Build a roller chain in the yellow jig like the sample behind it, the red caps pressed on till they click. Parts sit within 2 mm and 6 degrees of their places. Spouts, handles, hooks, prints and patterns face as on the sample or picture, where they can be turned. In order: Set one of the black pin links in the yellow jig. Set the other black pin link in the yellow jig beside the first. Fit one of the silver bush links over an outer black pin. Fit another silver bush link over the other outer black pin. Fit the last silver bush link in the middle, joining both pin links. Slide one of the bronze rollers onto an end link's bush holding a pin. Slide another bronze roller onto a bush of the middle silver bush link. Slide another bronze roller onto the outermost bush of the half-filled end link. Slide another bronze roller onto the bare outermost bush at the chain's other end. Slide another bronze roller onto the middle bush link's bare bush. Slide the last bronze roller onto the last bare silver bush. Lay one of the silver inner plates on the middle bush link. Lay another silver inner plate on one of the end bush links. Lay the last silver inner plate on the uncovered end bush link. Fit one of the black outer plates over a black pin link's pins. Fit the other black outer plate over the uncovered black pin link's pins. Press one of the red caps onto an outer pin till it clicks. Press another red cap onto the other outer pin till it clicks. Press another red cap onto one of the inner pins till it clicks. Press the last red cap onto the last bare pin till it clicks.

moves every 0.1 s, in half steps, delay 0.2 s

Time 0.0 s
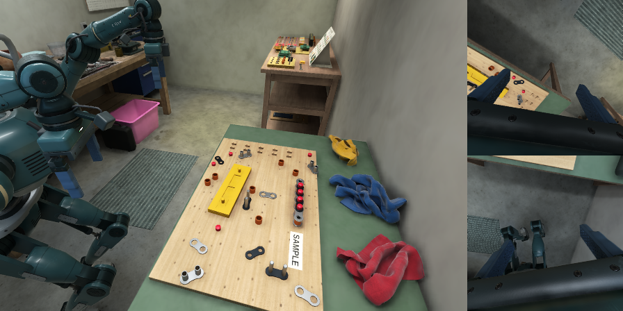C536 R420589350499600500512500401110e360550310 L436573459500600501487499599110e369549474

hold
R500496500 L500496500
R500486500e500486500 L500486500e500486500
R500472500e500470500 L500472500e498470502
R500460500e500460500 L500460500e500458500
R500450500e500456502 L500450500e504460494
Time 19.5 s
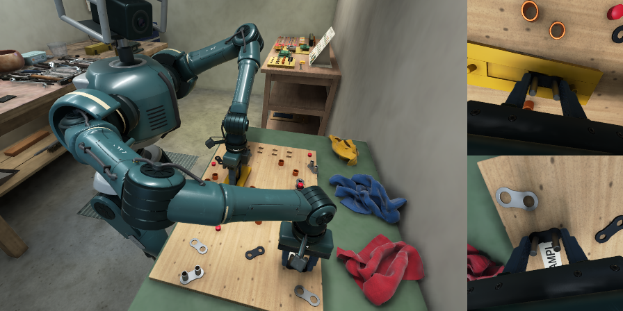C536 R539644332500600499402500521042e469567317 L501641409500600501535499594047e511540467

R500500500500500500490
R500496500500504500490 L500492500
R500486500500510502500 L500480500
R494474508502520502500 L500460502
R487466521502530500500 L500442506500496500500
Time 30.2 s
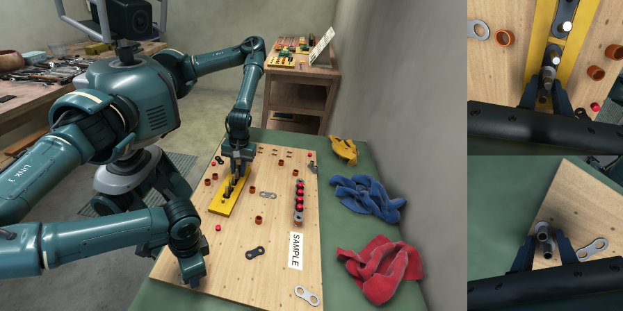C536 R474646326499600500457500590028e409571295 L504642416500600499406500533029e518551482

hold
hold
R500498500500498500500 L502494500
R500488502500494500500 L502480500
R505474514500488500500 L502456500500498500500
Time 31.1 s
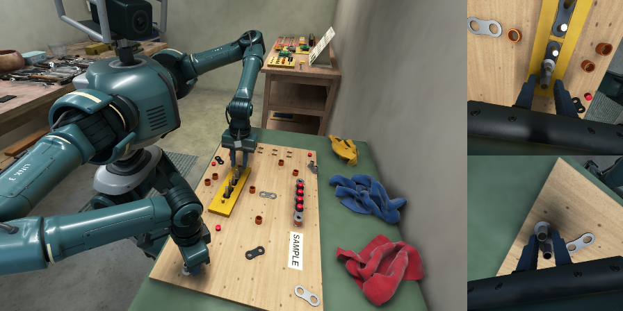C536 R476639332499600499446500584023e413568295 L506630417500600500404500529030e515545486

R527472583500478500500 L609502520500482500500
R526476581500478500500 L607504518500482500500
R524478581502478500500 L605504518502482500500
R524480581502478500500 L607504518500482500500
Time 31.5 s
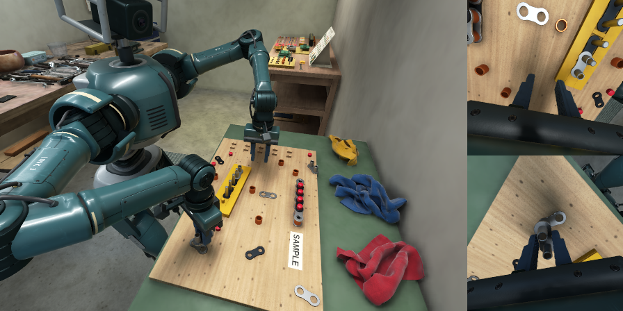C536 R481633349500600499433501574023e430562297 L528629421499600500401499517035e516549491

R525480583502478500500 L609504520500482498500e506518492
R525480583500478500500 L607504520500480498500e507518480
R524482581500478500500 L607504518502482498500
R522486575500476500500e573476548 L603504516500482500500
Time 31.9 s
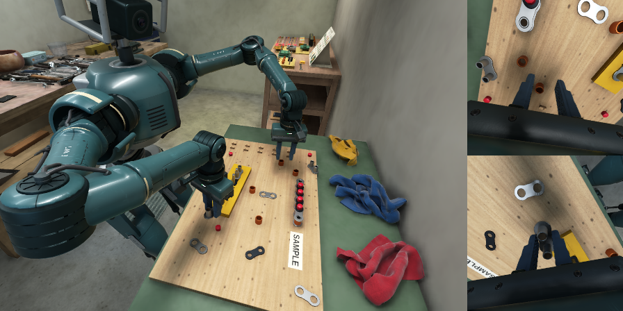C536 R487629366499600499422500562023e448557304 L551629425499600500400499503035e518553489

R520492565502478500500e559482545 L597504517500482500500
R517496553502478500500 L581508514500482498500
R512502543502478500500 L563518509500482498500
R512508531500478500500 L540524506500482498500
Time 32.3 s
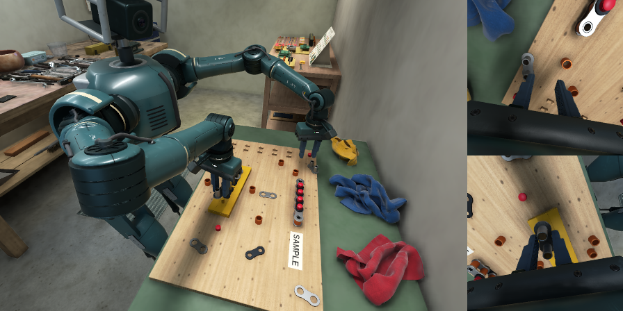C536 R491627381499600499413500549023e462553314 L571631428499600500401499490035e519560481

R507512522500478500500 L518528503502480498500
R505514512500482500500 L506524500502484498500
R502514506 L500520498
R500510502 L502510500
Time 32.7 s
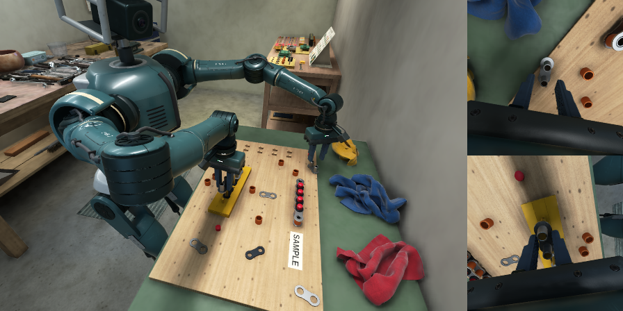C536 R492629386499600499406500534023e467554318 L576636429500600501403500477035e520566476

R500506500 L500506500
L500502500
hold
hold
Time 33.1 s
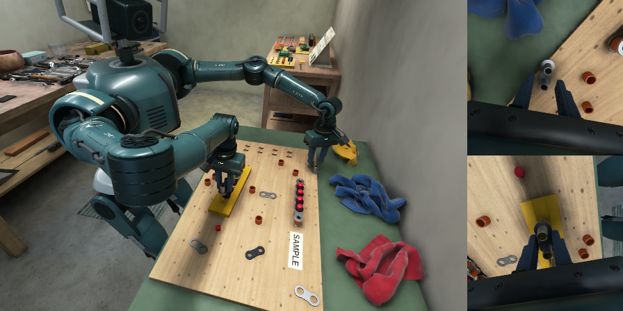C536 R493631386499600499406500534023e467555318 L576638429500600501403500476035e520566475

R500502500502500498500 L498504500
R500506500502498498500 L498512500
R498508500 L498522500
R500506500 L500530500
R500508500 L500532500
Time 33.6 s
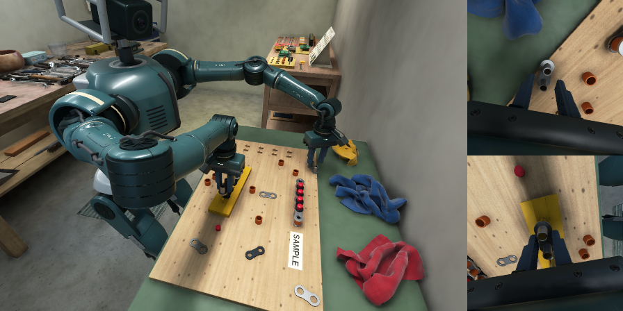C536 R493632386500600500406500533023e467556318 L576639429500600501403500476035e520568476

R500510500 L500530500
R500508500 L500522498
L500512498
hold
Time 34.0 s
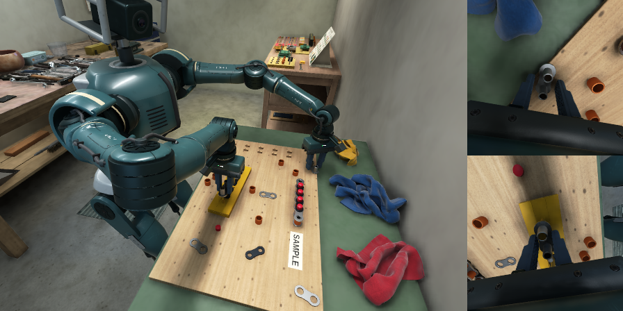C536 R492633386500600500406500533023e468557318 L576646429500600501403500476035e520571475

hold
R500516500
R500530500
R500538500
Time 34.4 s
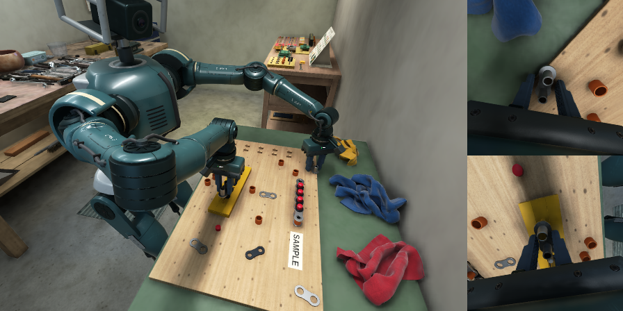C536 R492635386500600500406500533023e468558318 L576646429500600501403500476035e520571474

R500536500
R500524498
R500512500
R500504500
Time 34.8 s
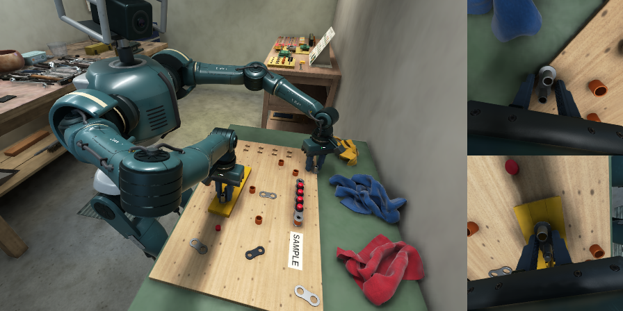C536 R492642386500600500406500533023e469562318 L576646429500600501403500476035e520571474

L500502500
R500502500500500500510 L500502500500500502465
R500502500500500500507
hold
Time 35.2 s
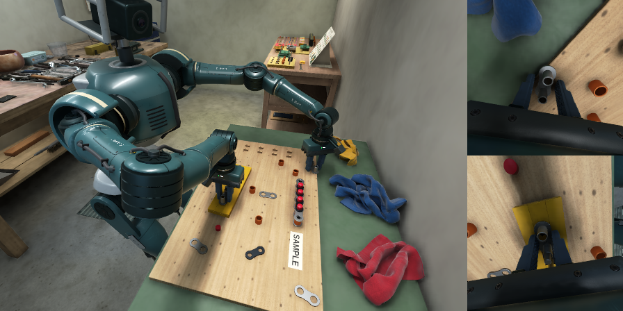C536 R493642386500600500406500533027e469562318 L576646429500600501403500476035e520572474

hold
hold
hold
hold
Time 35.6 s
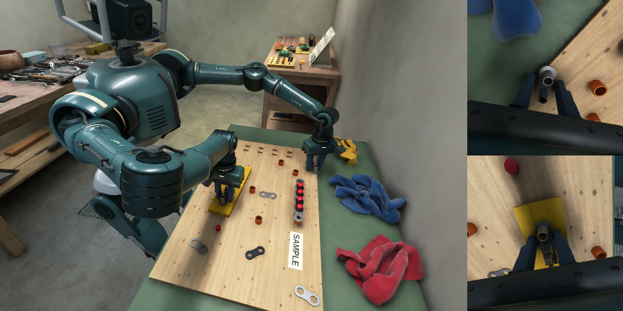C536 R493642386500600500406500533030e469562318 L576646429500600501403500476026e520572474

hold
R500500500 L498500500
R500488500e498488500 L496488498500502500500
R500472498e492478494 L488476497500506500500
R497446490e479468487 L467462488500512500500
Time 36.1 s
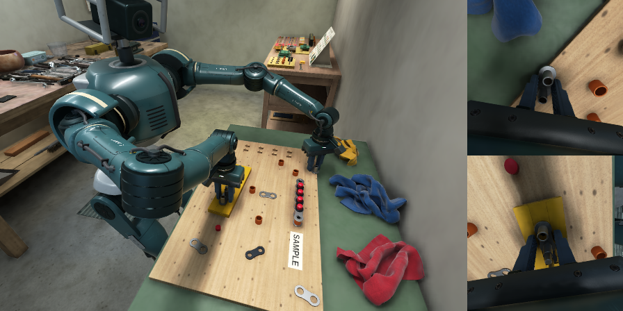C536 R492642386500600500406500533030e469561318 L576646429499600501403499477023e520571475

R497428476e465464476 L441456477500516500500
R497432446e442472457 L420460470500516500500
R498446418e421486442 L406466467500516500500
R495464404e413498443 L402476465500518500500
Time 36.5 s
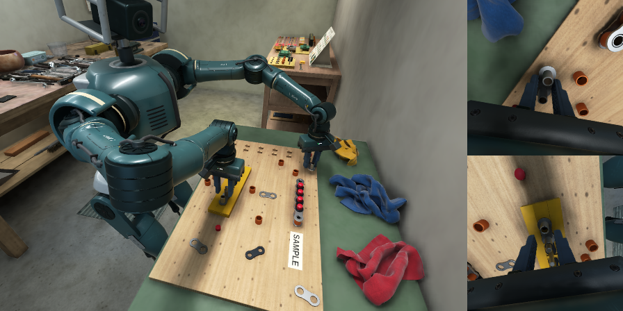C536 R492630382501600500406500533030e462554313 L567638425500600501401500486023e520562481

R494470398500502500500 L400476463498518500500
R495478404 L400480465500516502500
R497486412 L402480465500516502500e492466492
R498496426 L400480463500518502500
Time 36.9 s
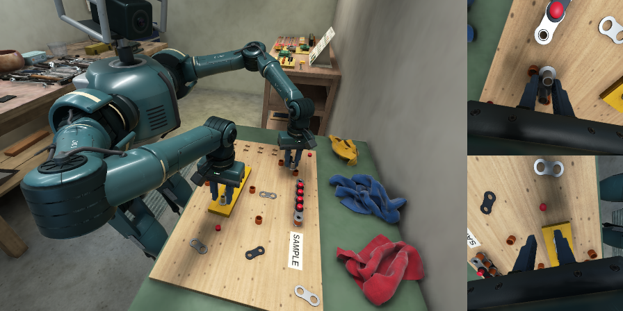C536 R491622362501600501406500534030e443556302 L546633418500600500400500498023e518554484

R497502440 L400480463500518502500
R498510460 L400482463500516500500
R499516476498502500500 L402482465500516500500
R501518488 L408486467500516502500
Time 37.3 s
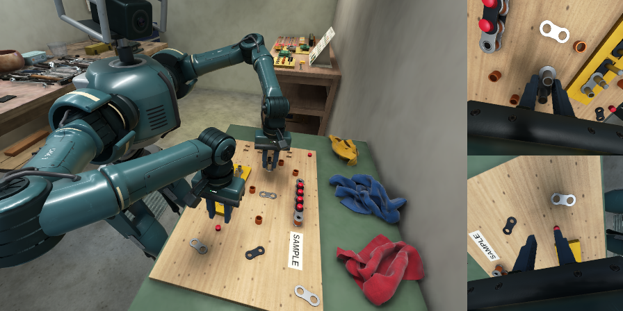C536 R491621347500600501406500534030e433559298 L525629411500600501401500511023e516547480

R502514496 L414492469500516502500
R500508500 L428500474500518500500e490488464
L445506481500518500500e492492470
R500500500 L461512488500516502500
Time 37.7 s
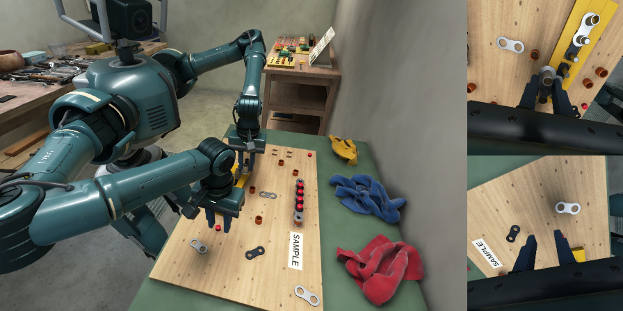C536 R491624345500600500406500535030e432560298 L506626404500600501403500523023e514544472

L475516491498516502500
L490516495
L498512498
L500508500
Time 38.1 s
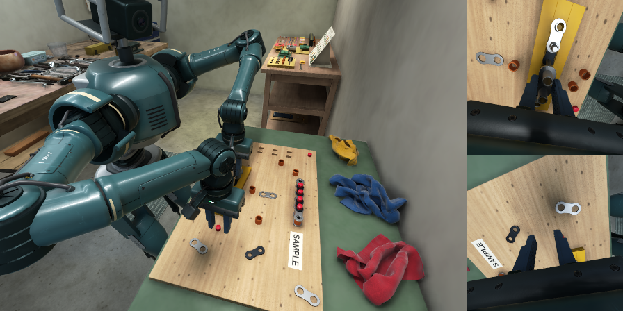C536 R491625345500600500406500535030e432560298 L498629401499600500406499534023e514545469

hold
hold
hold
L500502500502500498500
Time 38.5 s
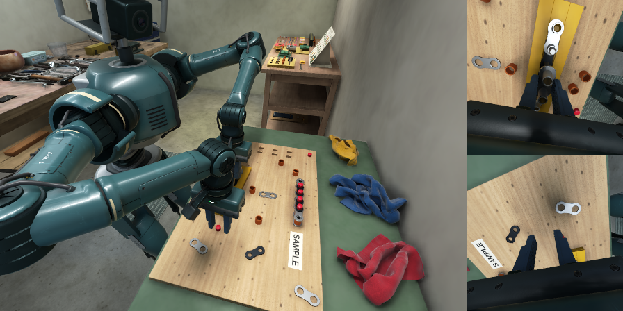C536 R491625345500600500406500535030e432560298 L498631401499600500406499534023e514546469

L502506500
L502508500500500498500
L500508500
L500508500
L500510500
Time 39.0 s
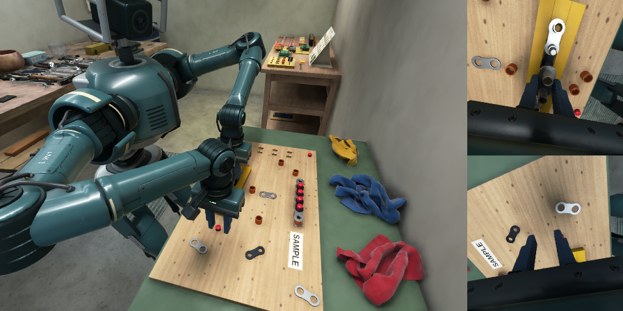C536 R491625345500600500406500535030e432560298 L498632401500600501406500534023e514546468

hold
hold
L500500500
hold
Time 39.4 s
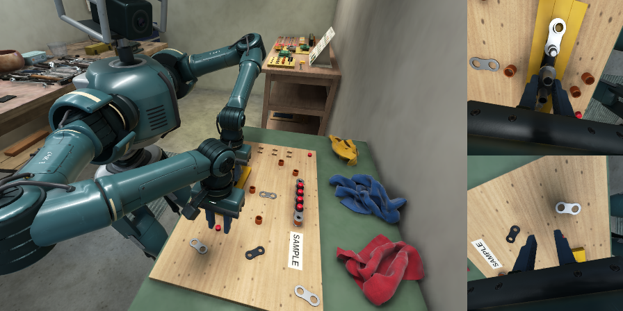C536 R491625345500600500406500535030e432560298 L499633401501600500406500534023e514547468

L500502500
L500516500
L500530500
L500538500
L500534500
L500524500
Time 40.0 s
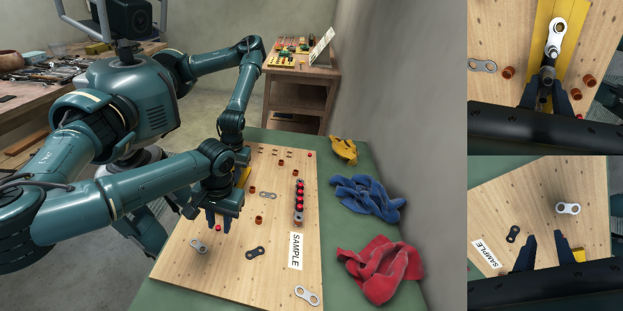C536 R491625345500600500406500535030e432560298 L498638401500600501406500534023e515550466

L500512500500500500510
L500504500500500500507
hold
hold
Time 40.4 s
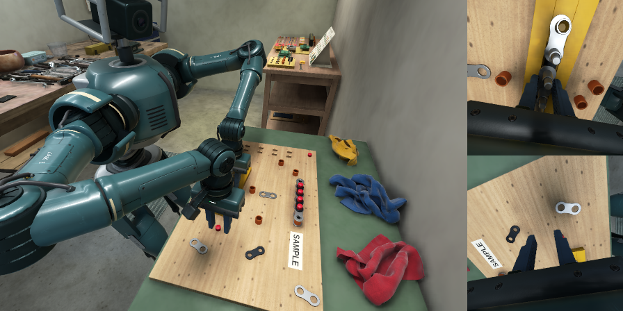C536 R491625345500600500406500535030e432560298 L499642401501600501406500534032e515552465

L500500500
L500488500
L500470500
L498442502
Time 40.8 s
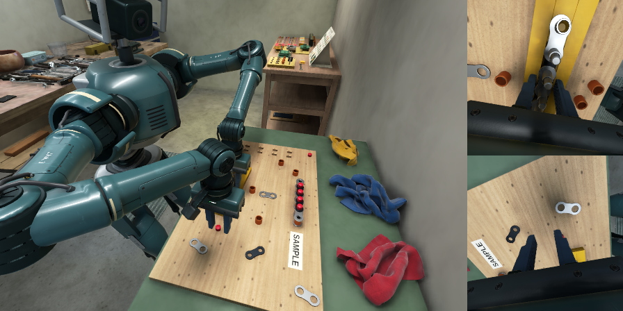C536 R491625345500600500406500535030e432560298 L498642401500600501406500534030e515551466

L496422506
L481418517e486448529
L464428532e484448535
L447462549e488462535
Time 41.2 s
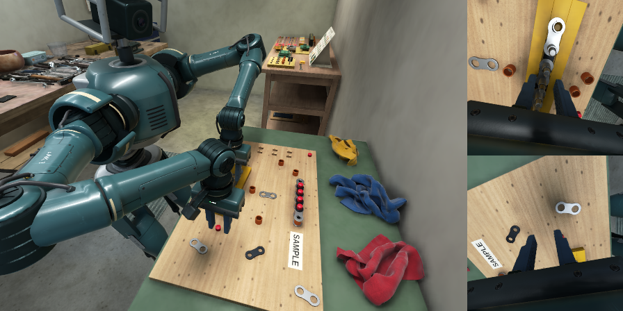C536 R491625345500600500406500535030e432560298 L498629402501600500406500534030e513543470

L441502555e496480528
L450536545
L468558530
L483562515
